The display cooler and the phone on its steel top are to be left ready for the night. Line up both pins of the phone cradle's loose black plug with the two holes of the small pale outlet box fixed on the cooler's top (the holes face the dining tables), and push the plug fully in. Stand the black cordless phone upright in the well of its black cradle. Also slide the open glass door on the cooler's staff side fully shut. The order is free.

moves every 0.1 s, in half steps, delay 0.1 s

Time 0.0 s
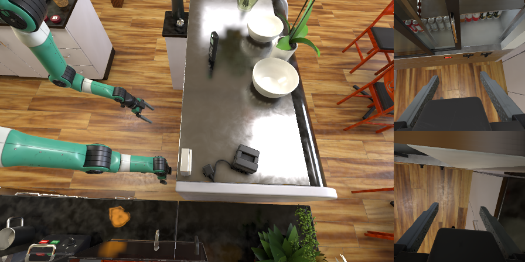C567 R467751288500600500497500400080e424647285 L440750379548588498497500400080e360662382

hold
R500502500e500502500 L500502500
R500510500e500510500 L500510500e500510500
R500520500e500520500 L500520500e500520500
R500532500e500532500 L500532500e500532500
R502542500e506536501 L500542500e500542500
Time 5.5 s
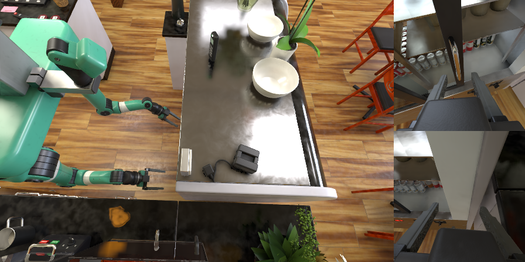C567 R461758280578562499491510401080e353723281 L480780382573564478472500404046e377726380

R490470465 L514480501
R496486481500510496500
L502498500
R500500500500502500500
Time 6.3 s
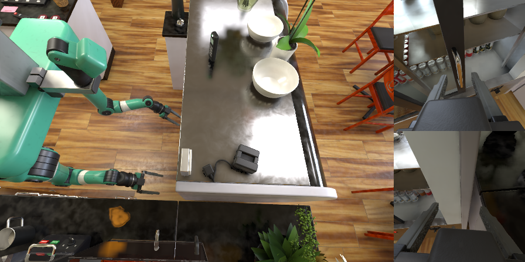C567 R460754276580560493484510402080e350722282 L482777382575561476470500404046e379726381

L537530488
L542534486
L537532488
L531528489
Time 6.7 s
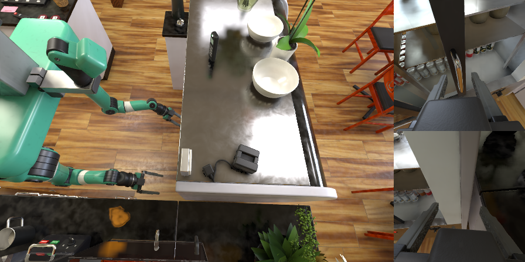C567 R460754276580560493484510402080e350722282 L489783380575561476470500405046e386726382

L523520494
L515512495
L508506499
hold
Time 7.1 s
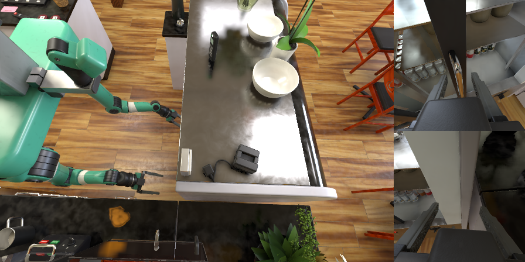C567 R460754276580560493484510402080e350722282 L492786379575561476470500405046e390726383

hold
L500500500500500500460
L500500500500500500460
L500500500500500500460
L500500500500500500461
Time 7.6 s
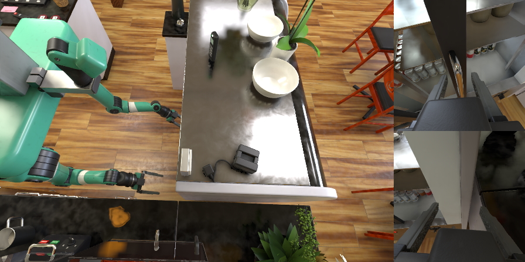C567 R460754276580560493484510402080e350722282 L492786379575561476470500405032e390726383

hold
hold
hold
hold
L498500478
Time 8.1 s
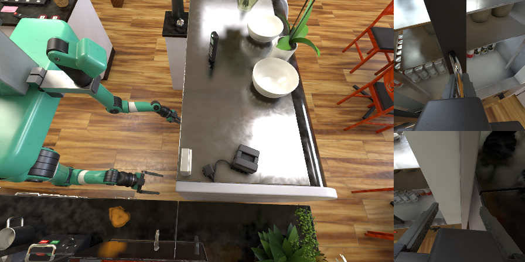C567 R460754276580560493484510402080e350722282 L492786379575561476470500405012e390726383

L499500454
L496500419
L495500393
L494500379
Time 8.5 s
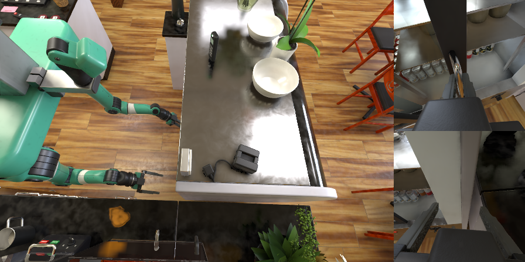C567 R460754276580560493484510402080e350722282 L492786370576562478472500404012e388726381

L495500375
L495500375
L495500375
L495500375
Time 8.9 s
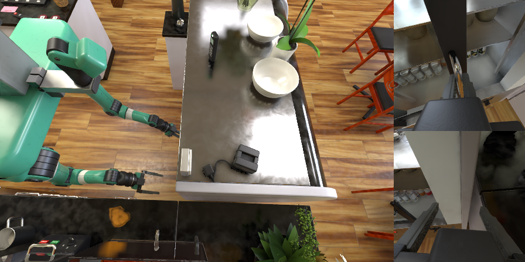C567 R460754276580560493484510402080e350722282 L491786350576561478472500404012e390726378

L495500375
L495500375
L495500375
L495500377
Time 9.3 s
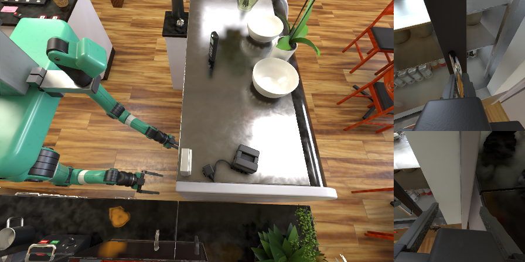C567 R460754276580560493484510402080e350722282 L491786330576561478472500404012e395724371

L494500379
L495500391
L495500407
L495500427
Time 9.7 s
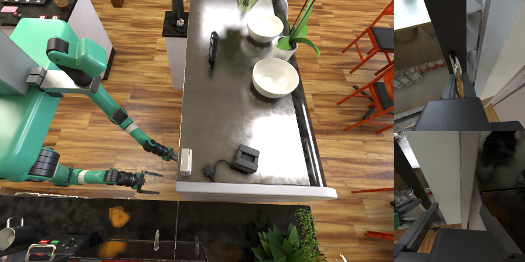C567 R460754276580560493484510402080e350722282 L490786311576561477471500404012e402720361

L496500443
L496500457
L497500470
L498500478
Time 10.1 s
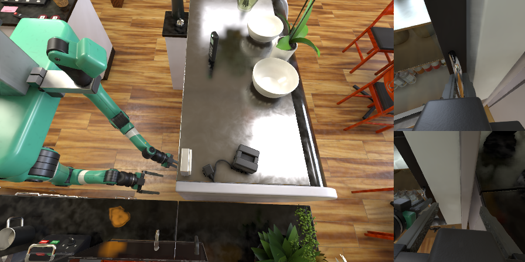C567 R460754276580560493484510402080e350722282 L490786304576561477471500404012e405717355

L498500478
hold
hold
hold
L499500490
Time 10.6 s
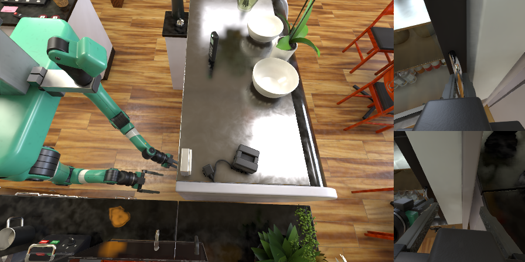C567 R460754277580560493484510402080e350722282 L490786304576561478472500404012e406716354

L500502500500504500512
L500502502
hold
hold
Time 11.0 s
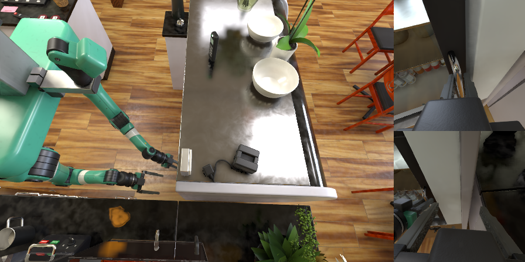C567 R460754275580560493484510402080e350722282 L490786304576561477471500404024e405717355

hold
L500500502
hold
hold
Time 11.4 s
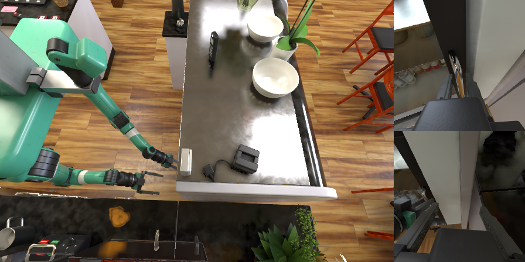C567 R460754276580560493484510402080e350722282 L490786304576561477470500405024e405717356

hold
hold
L494494501
L485486505500498500500
R502498502500498498500 L467470511
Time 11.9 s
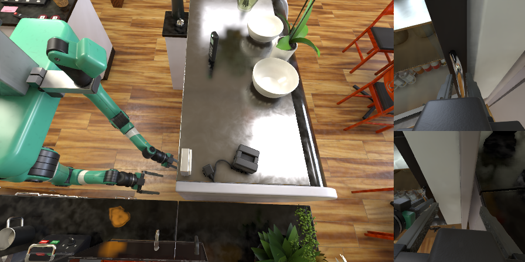C567 R460754276580560493484510402080e350722282 L489785305576561477470500405024e403718357

R507492511502496496500 L450458515500500500500
R521472532505488486500 L450456517502504496500
R537448554508480477500 L462464514507506493500
R543428567511474467500 L483476510509508489500
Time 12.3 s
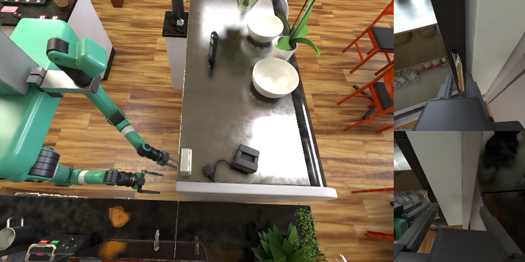C567 R462752279582557497488513401080e351722282 L482779307576561477470501405024e394723364

R545418571514472463500 L493482507509508487500
R539412570514474461500 L497486506509510487500
R535406566514476459500 L497488506511510487500
R530400559516480459500 L500486504511510487500
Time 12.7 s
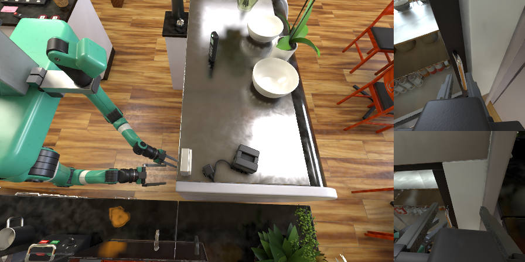C567 R469738290591538514507520402080e353723281 L480776308579557476465509407024e392724367

R525396553516482457500 L500486504512510485500
R519390546516484457500 L500484504512510485500
R514388540517488455500 L499484506514512483500
R509384531519490456500 L499482506514512483500
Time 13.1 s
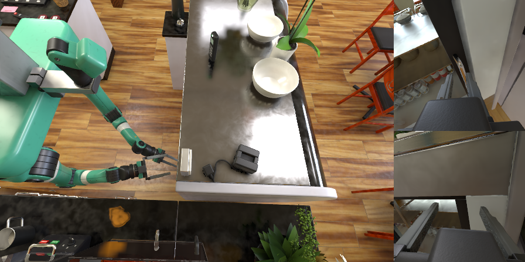C567 R474720299596513527523526406080e355724280 L480773309582552475461519410024e390725368

R506384523521494456500 L499480506514514481500
R501384512522498458500 L499480506516514480500
R500384504524500458500 L501476506518516480500
R495386493526504460500 L502474504520516478500
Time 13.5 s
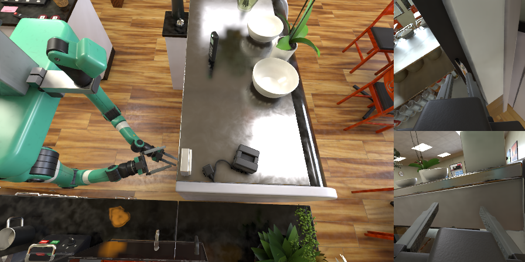C567 R475700303594485529532530410080e358724280 L480770310585545473456531416024e388725371

R493390487528508461500 L499472506521518476500
R492398479530512465500 L500470504523520472500
R493408473531512469500 L500468504525522470500
R495422471531512477500 L500466504527524469500
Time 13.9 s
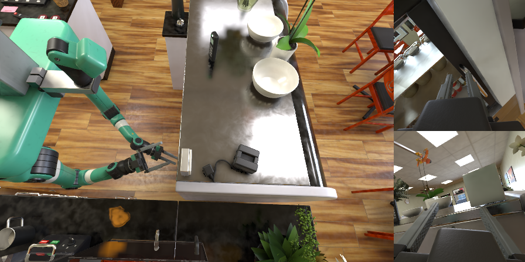C567 R474682300590460520535537414080e361725279 L480765311588536468453548426024e385726374

R495436473528510481500 L500466504527524469500
R498448480526510487500 L498468504529522469500
R499460488523508492500 L498468502529522469500
R502468498519504496500 L498470502529522471500
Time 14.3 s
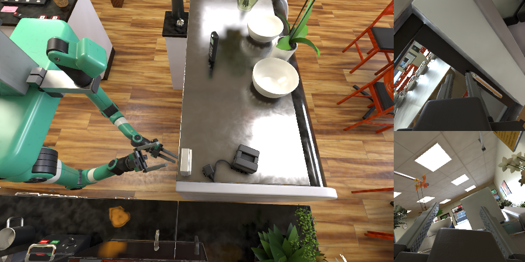C567 R473671296585448507535547419080e365726279 L480759311588526461455568443024e383726377

R501474508514502497500 L498472502529524471500
R500474516511500495500 L496472502529524471500
R497474526509496495500 L496474502529522471500
R495472534505494492500 L496476502529522471500
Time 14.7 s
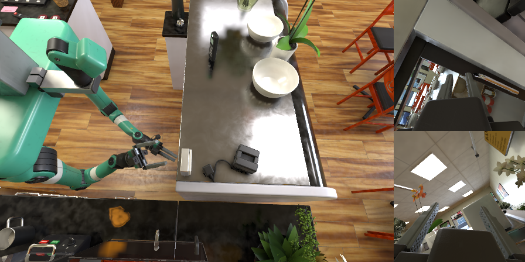C567 R473666297584446502535553423080e369726279 L479755312586519453461584462024e381726379

R492468543503490492500 L498476502529522471500
R487464549499488490500 L496478502531522471500
R482460558497486488500 L496478504531522471500
R477458566493484485500 L496480504531522471500
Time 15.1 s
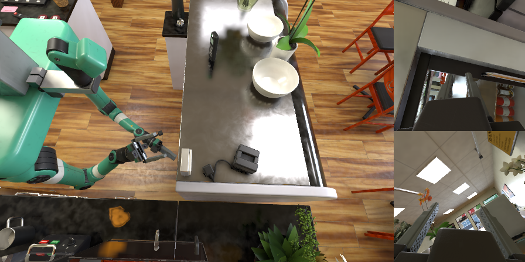C567 R472661304581442505542552426080e373726280 L478751312582513445473595483024e379726381

R472456574490482483500 L496480504531522473500
R466454581488480481500 L496482504531522473500
R459454586486478478500 L493482505531522473500
R454454594482476478500 L493482507529522471500
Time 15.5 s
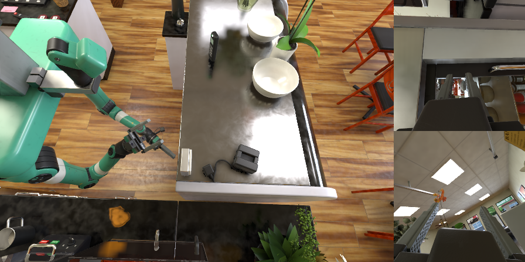C567 R467653317574435517554543428080e376726282 L478748312576511436488599504024e379726381

R450458599480474478500 L493482507529524471500
R445462605476474477500 L493482507529524471500
R445470607474474479500 L493480509531524471500
R444478611470474481500 L491480511531522471500
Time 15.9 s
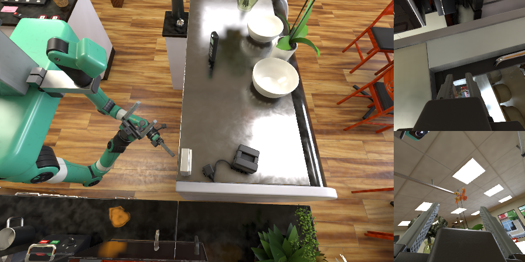C567 R458646334561429535569527433080e380726284 L476745314569511428507597522024e379726381

R446486611469474485500 L491478511529522471500
R451492610467476489500 L489478511529522471500
R457500606464478494500 L489476511529522471500
R468506599464482498500 L489474513529522471500
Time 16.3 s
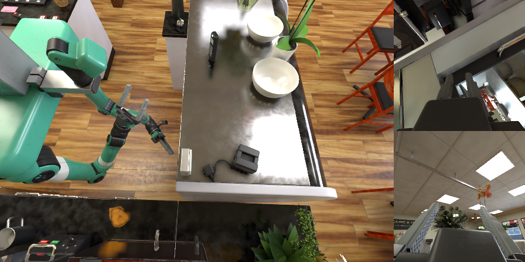C567 R449644353548432555580509441080e384726289 L475741316561513422528589537024e379726381

R477510590468486503500 L487470513529522471500
R486508579471492507500 L487468513531522471500
R495506568475496511500 L485466512531522471500
R505496553480500516500 L485462511531520471500
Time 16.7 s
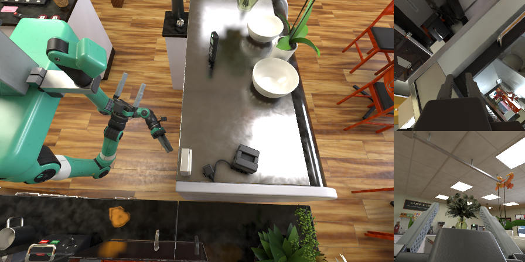C567 R445645368545444570584500446080e389724295 L472736318553518417548574547024e380726381

R510486539486502521500 L483456510531518471500
R513468526496502524500 L479450506531516469500
R512456515502504524500 L478444504531516469500
R510452505508504519500 L480448502525512472500
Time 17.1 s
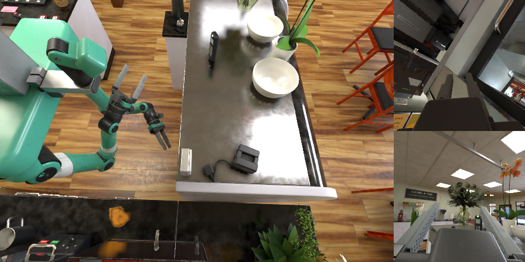C567 R447642375551455573584506445080e394720305 L469728320548525416565555553024e382726381

R504458500509502515500 L486458501518508480500
R502474498507500509500 L492476499511504489500
R500486498 L496488498
hold
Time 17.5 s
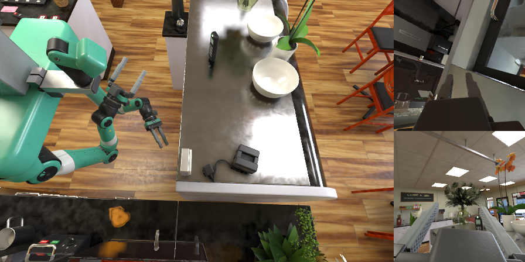C567 R447636375556456571582516445080e397717310 L467722320547529417573541555024e383726380

hold
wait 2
R500496500 L500496500
R500488500e498488500 L500488500e498486500
R500476500e498476500 L500476500e498474500
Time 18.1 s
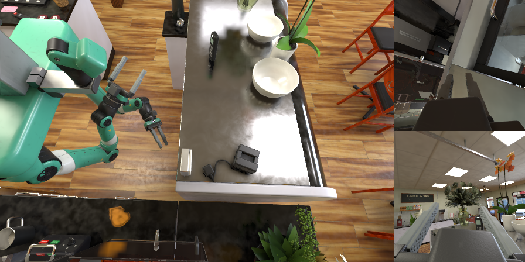C567 R447635375556456571582516445080e397717311 L467721320547529417573541555024e383726380

R500464500e496462498 L500464500e498460500
R500454500e498454500 L500454500e498454500
R500444500e502446504 L500444500e502448500
R500434500e505440511 L500436500e504446500
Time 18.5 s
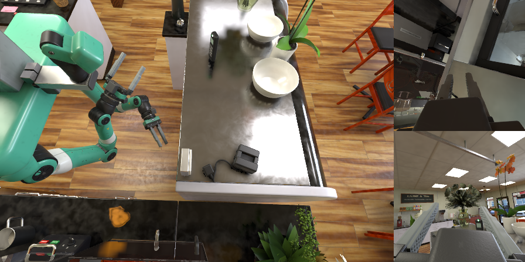C567 R447629375556456571582516445080e397709311 L467715320547529417573541555024e383719380

R500436500e505440509 L500436500e504446500
R500442500e502444504 L500442500e502446500
R500448500e498448500 L500446500e500446500
R500448500e498448500 L500448500e500448500
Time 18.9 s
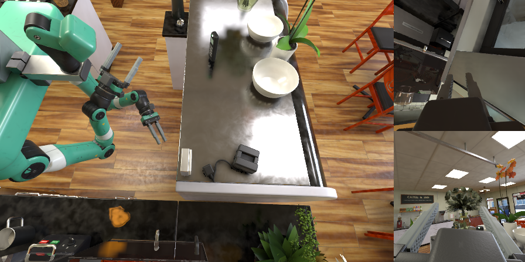C567 R447618375556456571582516445080e398699312 L467704320547529417573541555024e383709380

R500446500e500448502 L500446500e500448500
R500448500e498448500 L500448500e500448500
R500448500e498448500 L500446500e500448500
R500450500e498448498 L500450500e498448500
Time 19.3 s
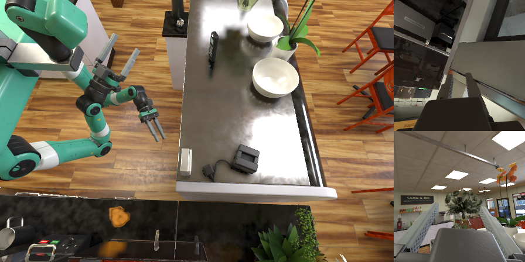C567 R447609375556456571582516445080e398690312 L467695320547529417573541555024e383700380

R500448500e500448500 L500448500e500448500
R500448500e498448500 L500450500e500448500
R500446500e500448502 L500446500e500448500
R500450500e498448500 L500448500e500448500
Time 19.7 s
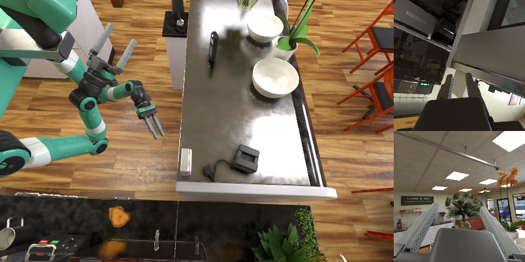C567 R447600375556456571582516445080e398681312 L467686320547529417573541555024e383691380

R500448500e498448500 L500448500e500448500
R500448500e498448500 L500448500e500448500
R500448500e500448500 L500448500e500448500
R500448500e498450500 L500448500e500448500
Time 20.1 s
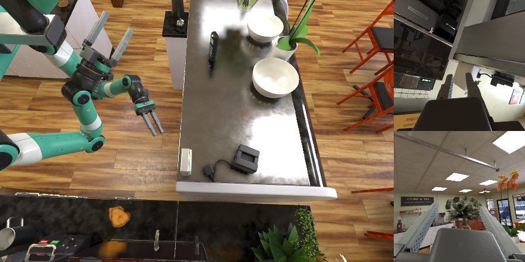C567 R447591375556456571582516445080e398672312 L467677320547529417573541555024e383682380

R500448500e498448500 L500448500e500448500
R500448500e498448500 L500448500e500448500
R500450500e498450498 L500450500e498448500
R500450500e498450500 L500450500e500448500
